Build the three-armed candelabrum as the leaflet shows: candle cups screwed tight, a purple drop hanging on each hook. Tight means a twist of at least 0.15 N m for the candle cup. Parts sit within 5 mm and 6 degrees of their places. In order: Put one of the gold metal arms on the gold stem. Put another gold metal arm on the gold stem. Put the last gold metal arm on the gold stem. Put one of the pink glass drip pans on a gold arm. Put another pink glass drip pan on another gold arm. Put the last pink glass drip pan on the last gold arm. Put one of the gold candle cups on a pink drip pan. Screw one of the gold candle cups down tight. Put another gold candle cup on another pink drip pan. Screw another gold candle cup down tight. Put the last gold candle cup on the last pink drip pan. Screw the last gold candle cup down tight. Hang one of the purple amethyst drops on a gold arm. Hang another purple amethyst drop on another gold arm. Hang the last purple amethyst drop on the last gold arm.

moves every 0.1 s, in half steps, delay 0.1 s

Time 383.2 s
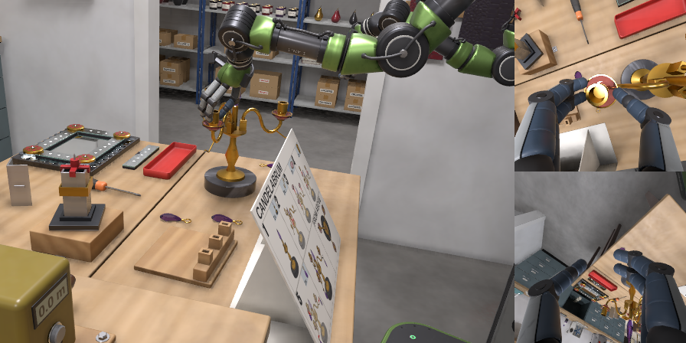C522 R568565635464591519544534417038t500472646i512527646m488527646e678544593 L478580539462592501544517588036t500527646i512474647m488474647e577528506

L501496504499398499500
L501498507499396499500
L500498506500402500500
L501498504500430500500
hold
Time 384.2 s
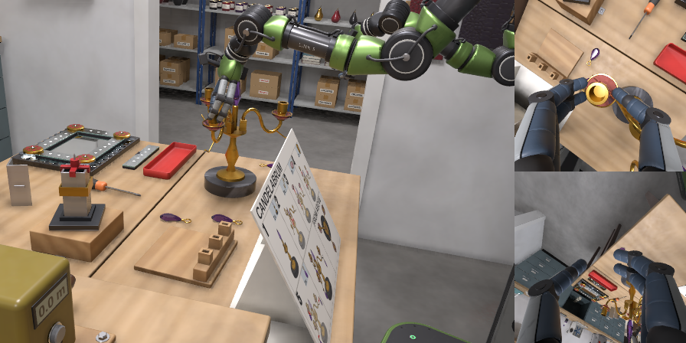C522 R568565635464591519544534417038t500472646i512527646m488527646e678544593 L478580540473593474472518594036t500527646i512474647m488474647e581530511

Lt500494500i500509500m500509500
Li500511500m500511500
Lt500494500i500506500m500505500
Lt500494500i500501500m500506500
Lt500496499i500505499m500504499
Lt500488495i500513496m500511496
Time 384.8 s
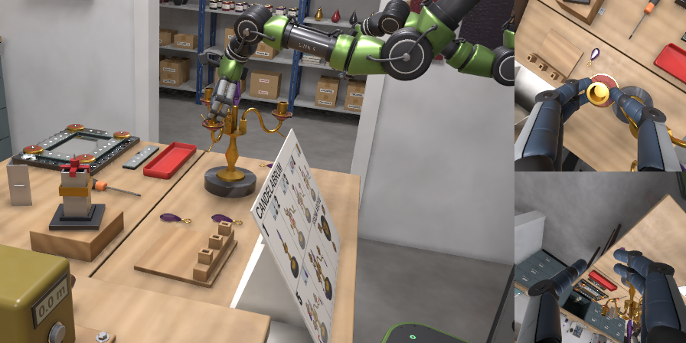C522 R568565635464591519544534417038t500472646i512527646m488527646e678544593 L478580540473593474472518594022t500520646i512480647m488482647e581530511

Lt500484493i500517494m500514495
Li500515494
Lt500484494i500515494m500514495
Lt500485494
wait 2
L499496501
L494498503500504500500
L487498506500512500500
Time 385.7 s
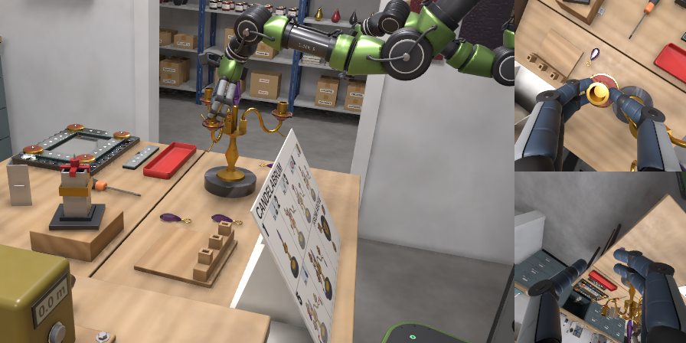C522 R568565635464591519544534417038t500472646i512527646m488527646e678544593 L478580540473593475473518594019t500519645i512482647m488483646e580529511

L480498510500520500500
L468498515501528501500t500483493i500517494m500516494
L459498520501532501500t500481492i500519493m500518493
L455498527501536501500t500479491i500521492m500520492
L456498532500538500500
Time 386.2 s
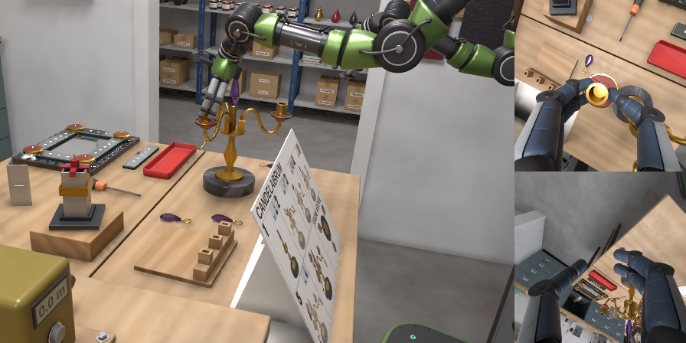C522 R568564635464591519544535417038t500472646i512527646m488527646e677543593 L471580542469593480490518598018t500517644i512482647m488482647e573525512

L461498535500538500500t500480491
L465498536501536501500t500481491i500522491
L472498538503534500500
L477498537503532500500
L483500534501526499500
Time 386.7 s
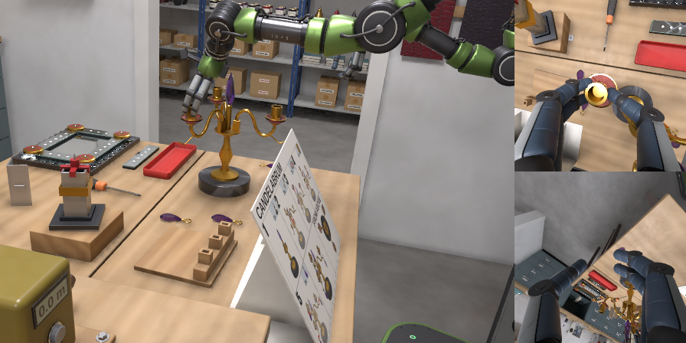C522 R568565635464591519544535417038t500472646i512527646m488527646e677544593 L462580549464593489517518597018t500516644i512481647m488482647e563515515

L490500528500520500500
L497500521500514500500
hold
hold
hold
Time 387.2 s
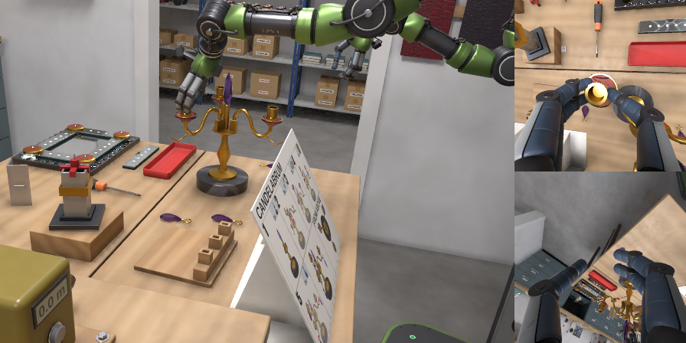C522 R568565635464591519544535417038t500472646i512527646m488527646e678544593 L460580551463593491524519595018t500516644i512481647m488482647e559511516

hold
L504496502500500500500t500482492m500522491
hold
hold
hold
L504496502500500500500
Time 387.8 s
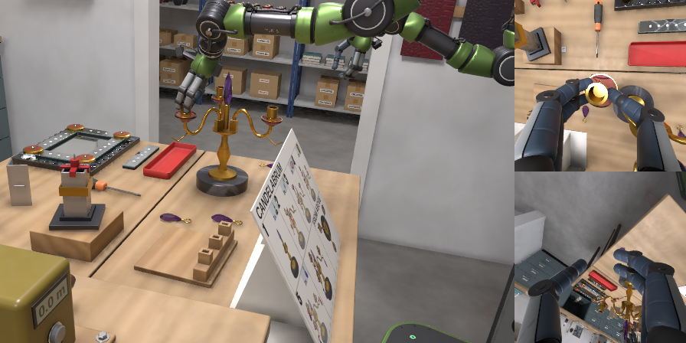C522 R568565635464591519544534417038t500472646i512527646m488527646e678544593 L460580551463593491524519595018t500517644i512482647m488482646e559510516

hold
hold
L504496502
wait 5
Lt500488496i500513496m500513496
Lt500498499i500502499m500502499
Lt500501500i500499500m500499500
Lt500502500i500498500m500498500
Lt500503500i500497500m500497500
Lt500506500i500493500m500494500
Lt500508500i500491499m500491499
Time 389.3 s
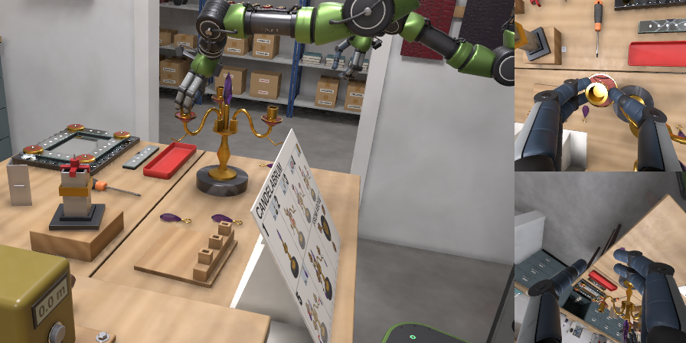C522 R568565635464591519544534417038t500472646i512527646m488527646e678544593 L460580551463593491524519595027t500522645i512477648m488478647e558510516

Li500493499m500491500
L504498499i500497499m500495499
Lt500502501m500499500
L506498500i500501500m500501500
L507500505501500499500
L510496508
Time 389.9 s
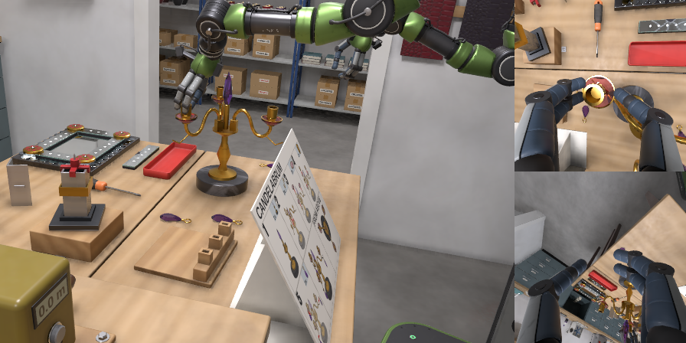C522 R568565635464591519544534417038t500472646i512527646m488527646e678544593 L460580551463593491524519595040t500529646i512472647m488471646e559510516

L508490506503502500500
L507476505m500501500
L506460500
L506448500500500500500m500502500
L504444499
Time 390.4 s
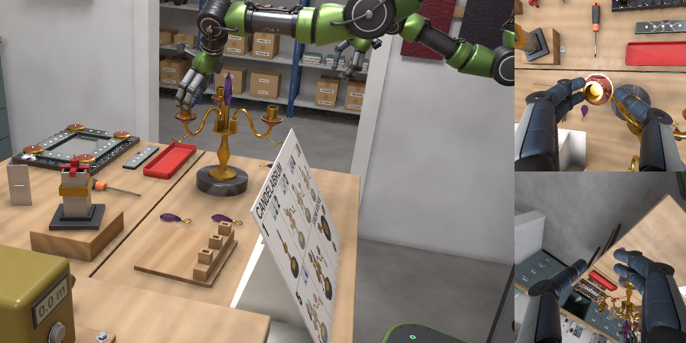C522 R568565635464591519544534417038t500472646i512527646m488527646e678544593 L460576552463593493525517595040t500529646i512471647m488471647e560512516

L503452500m500501500
L503470500
hold
L503494500
hold
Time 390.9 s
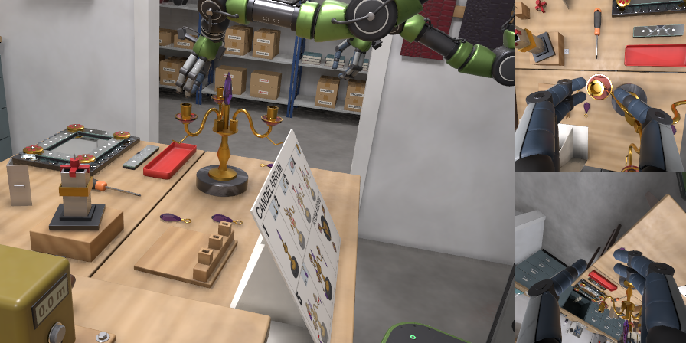C522 R568565635464591519544534417038t500472646i512527646m488527646e678544593 L461569552464593492525518595040t500529646i512472647m488472647e560512516

hold
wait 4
L504498502
hold
hold
hold
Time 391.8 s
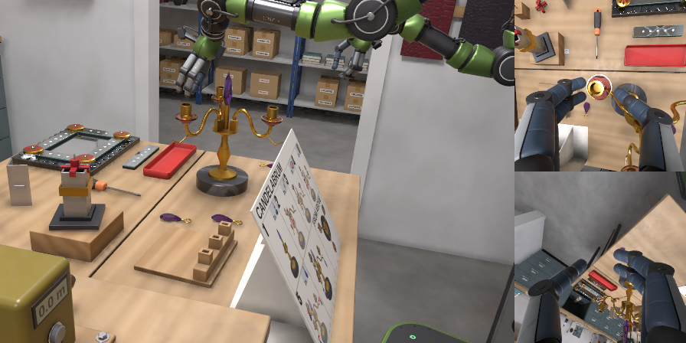C522 R568565635464591519544534417038t500472646i512527646m488527646e678544593 L461569552464593492525518595040t500529646i512472647m488472647e560512516

L503486465507506499500t500501500i500499500m500499500
L503478438514512498500
L503478435514512498500
Lm500499500
hold
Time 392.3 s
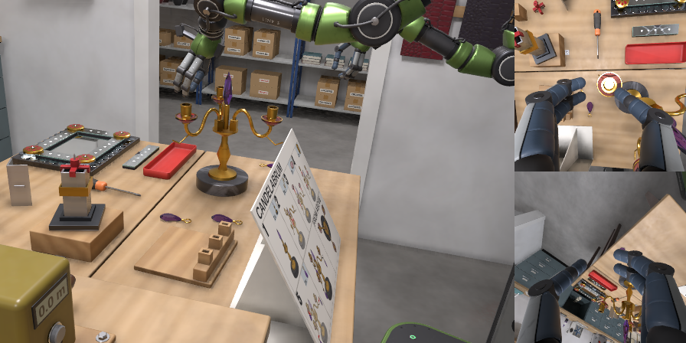C522 R568565635464591519544535417038t500472646i512527646m488527646e678544593 L461566543464593501531511595041t500530646i512471647m488472647e561514510

hold
hold
hold
hold
Lt500503501i500498501m500498501
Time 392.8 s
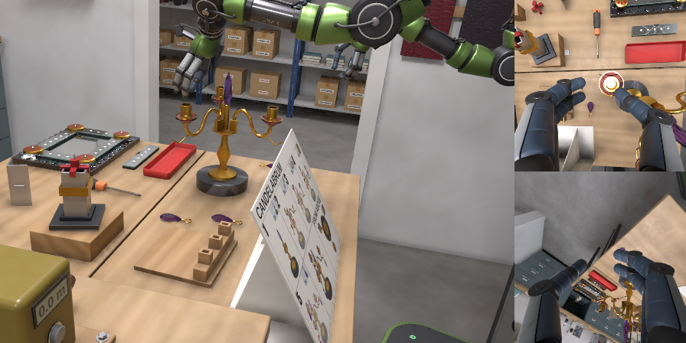C522 R568565635464591519544534417038t500472646i512527646m488527646e678544593 L461566544464593501531511594042t500530646i512471647m488471647e560514510

Lt500514503i500487503m500487503
Lt500527503i500472503m500472503
Lt500535501i500462500m500461500
Lt500532498m500470498
Lt500522496i500479496m500479496
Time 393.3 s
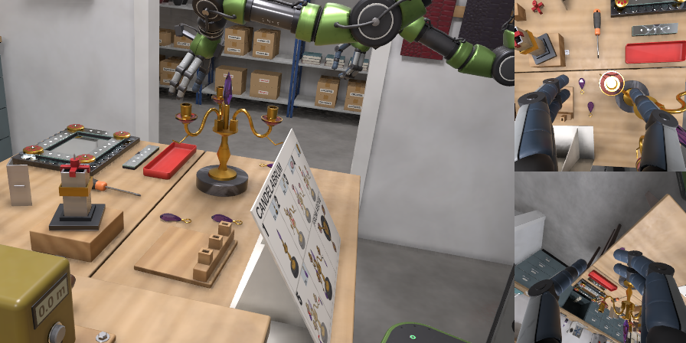C522 R568565635464591519544534417038t500472646i512527646m488527646e678544593 L461566543464593501531511595112t500564649i512436649m488435649e560514510

hold
Lt500504498
hold
B502501496
B507506485
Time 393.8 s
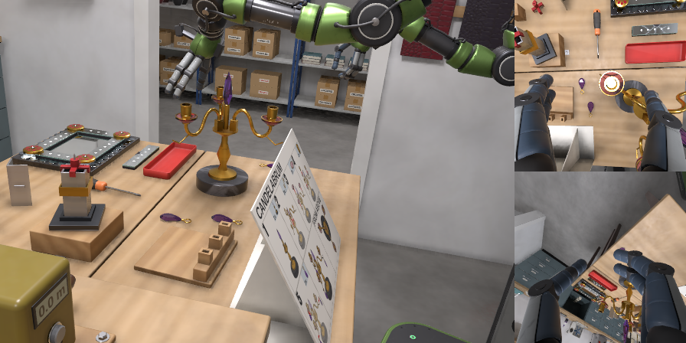C522 R568565635464591519544535417038t500472646i512527646m488527646e678544593 L461566544464593501531511594126t500575645i512426647m488426647e560514510

B516512469
B524518454
B531522442
B536526433
B539528427
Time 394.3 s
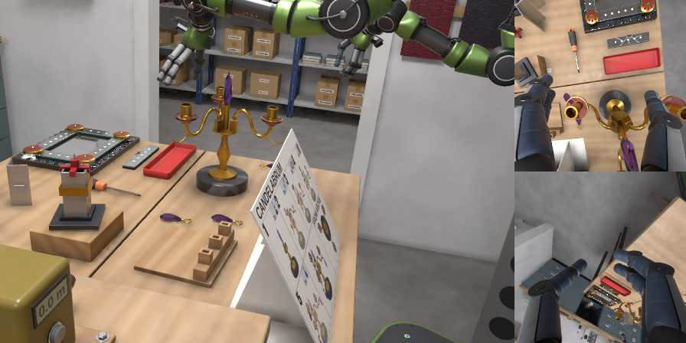C522 R571565651468591525530535411038t500472646i512527646m488527646e671543591 L450566579465593507547511588126t500575645i512426647m488426647e542513528

B539527426
B537526429
B533523437
B527519448
B519514463
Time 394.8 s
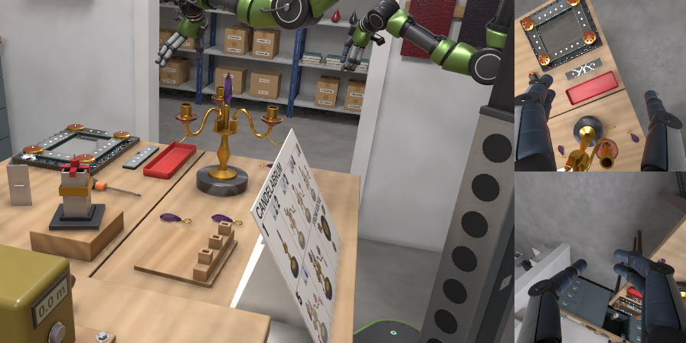C522 R579565671475591531508534406038t500472646i512527646m488527646e663544588 L444567629468594515566511574126t500575645i512426647m488426647e523514558

B511508479
hold
hold
hold
hold
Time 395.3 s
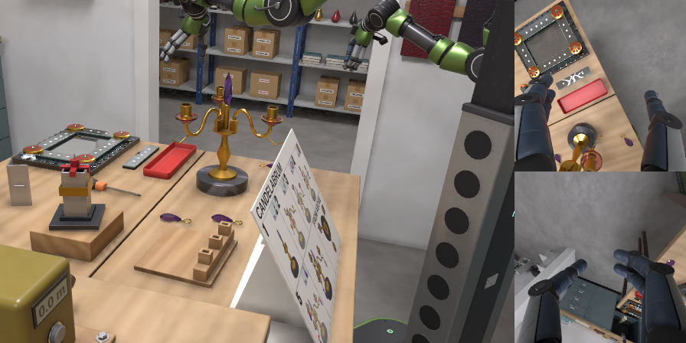C522 R581564673476591533504535406038t500472646i512527646m488527646e662544588 L445566636468593516569511572126t500575645i512426647m488426647e520514563

L499500501
hold
hold
hold
hold
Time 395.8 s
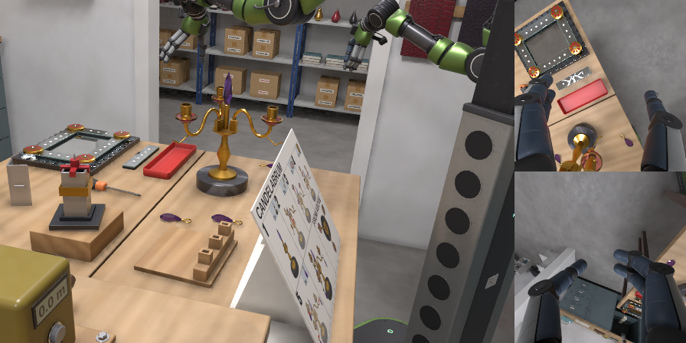C522 R580565674476591532504534406038t500472646i512527646m488527646e662544589 L444567637468594516569511572126t500575645i512426647m488426647e520514563

hold
hold
hold
hold
R501510499e497510503 L501508499e497506503
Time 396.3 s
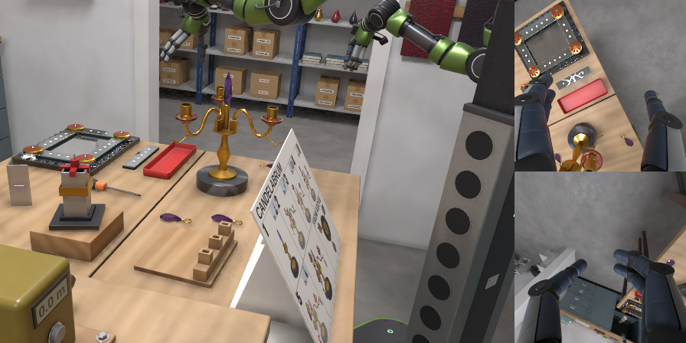C522 R581565674476591532504534406038t500472646i512527646m488527646e662544589 L444566637468593516569511572126t500575645i512426647m488426647e520514563

R503526497e499526501 L503524497e499524501
R503544497e499542501 L503544497e499540501
R504556499e499552501 L504556499e499548501
R503562500e499554501 L503560500e497550503
R503558500e499554501 L503556500e497550503
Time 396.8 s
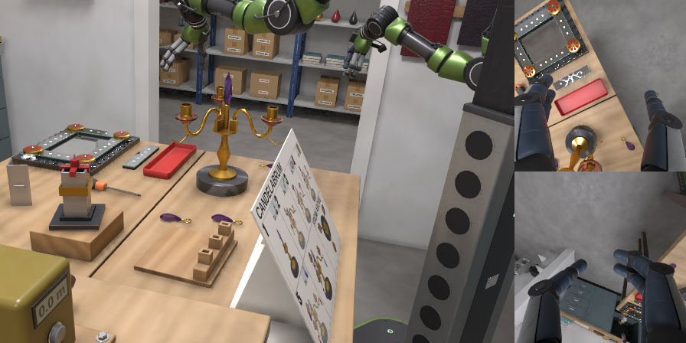C522 R581574673476591532505534406038t500472646i512527646m488527646e662551588 L445575637468593516569511572126t500575645i512426647m488426647e520522563

R503546500e496554504 L503544500e497550503
Re496538504 Le497536503
hold
hold
hold
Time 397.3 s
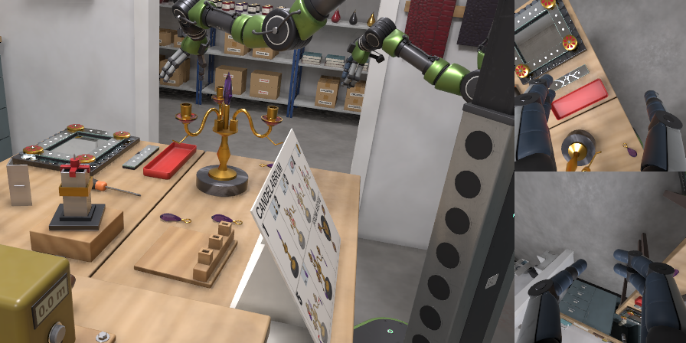C522 R581579674476591533504535406038t500472646i512527646m488527646e662559588 L444581637468593516569511572126t500575645i512426647m488426647e520529563

hold
hold
R501500499
L501504483500498500500t500491500i500508500m500508500
L495514456501496501500t500488500i500512500m500512500
L490528420503494503500t500488500i500511500m500511500
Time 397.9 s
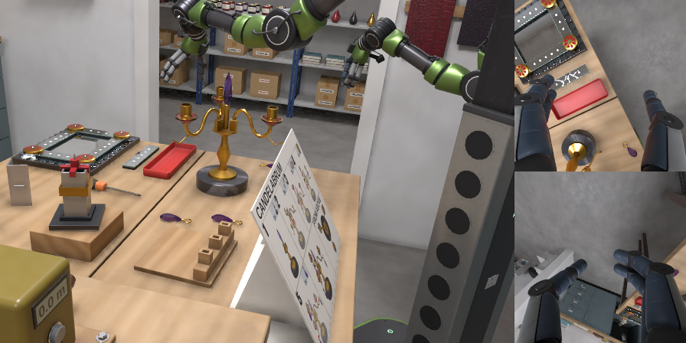C522 R581580674476591532504534406038t500472646i512527646m488527646e662558588 L444583633468593516568511573113t500566646i512435647m488436647e520530562

L485538390504492504500t500489499i500510499m500511499
L482546369505490503500t500489500i500511500m500511500
L481552359504490502500t500488500i500511500m500511500
L479554357503488497500t500488500i500512500m500512500
L481556359502488496500t500488497i500512498m500512497
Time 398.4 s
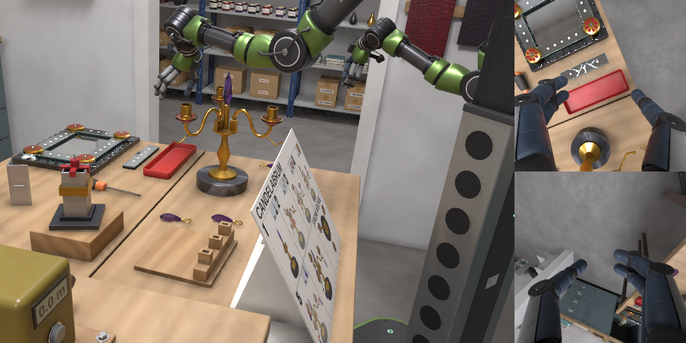C522 R581579673476591532504534406038t500472646i512527646m488527646e662558588 L440592609466592517563509577084t500551646i512449647m488450647e526541547

L482556360500486492500t500488492i500512494m500512493
L483558359501486489500t500487486i500512488m500513487
L483558359499484484500t500488487i500512486m500512487
L483558359498484483500t500494495i500504496m500503497
L485558360497482481500t500496499i500502499m500502499
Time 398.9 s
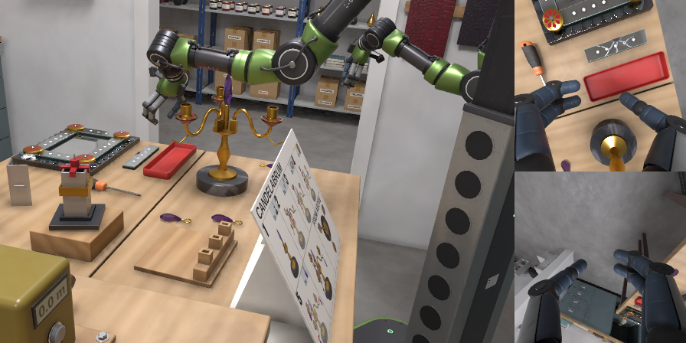C522 R581579673476591532504534406038t500472646i512527646m488527646e662558589 L435606576474595514554503584048t500533632i512467635m488467635e525543535

L485558360497482481500t500499498i500501497m500501497
L489558359497480479500t500498497i500503495
L495556360496480477500m500502496
L505552359494478478500t500498498i500502498m500502498
L516548359494478478500t500499500i500501500m500501500
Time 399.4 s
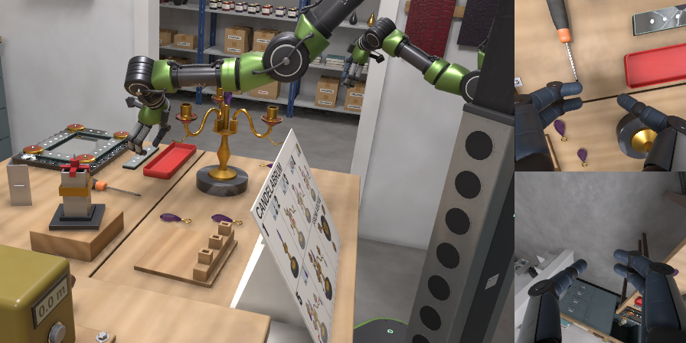C522 R581580673476591532504534406038t500472646i512527646m488527646e662558589 L433617550486599509543498590043t500530630i512470631m488470630e517538525

L533540360494476481500i500501500
L555530364492476483500
L578520374492476485500
L599516389491474487500
L597522413492478491500
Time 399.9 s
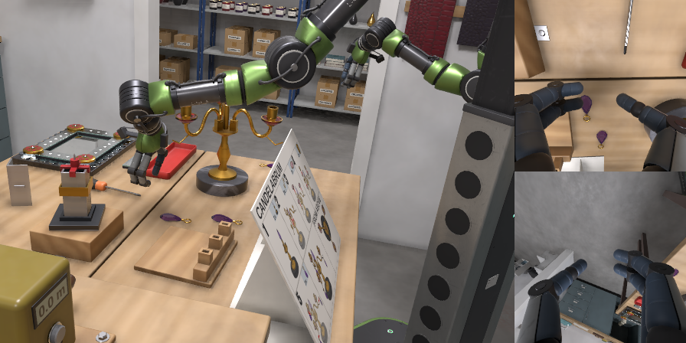C522 R581580673476591532504535406038t500472646i512527646m488527646e662558589 L445624522497600503526498597042t500530630i512471631m488471631e524543515

L577536442493484495500
L546538467495492497500
L522528486497496497500
hold
hold
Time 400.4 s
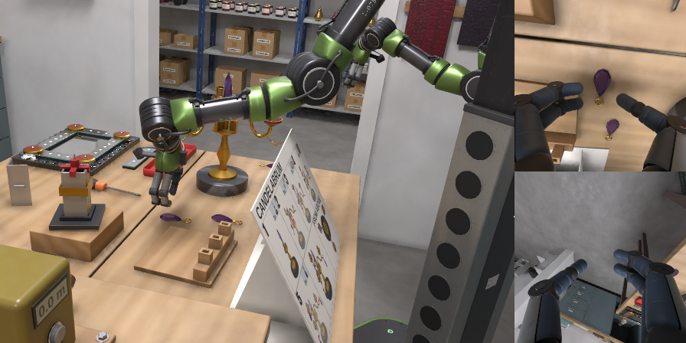C522 R581580673476591532504534406038t500472646i512527646m488527646e662558589 L455630514500600500519500598042t500530630i512471631m488471631e532548513

hold
hold
L503510500
L503526503500502503500
L501542504
